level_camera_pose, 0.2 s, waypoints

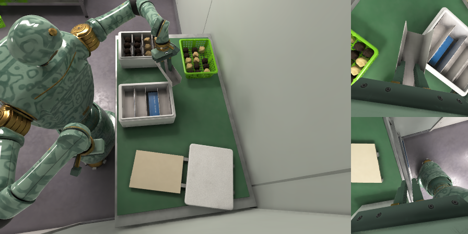R -247 763 169, 1 100 0, -99 1 -13, 14. L 26 766 604, 19 94 -29, -85 1 -53, 23. Base. Camera 921, 8 91 41, 100 -9 0
R438691292501600500401501487014 L506692401519594471415501447023 B500500500

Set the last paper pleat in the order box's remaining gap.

L493693375507594466402500479026
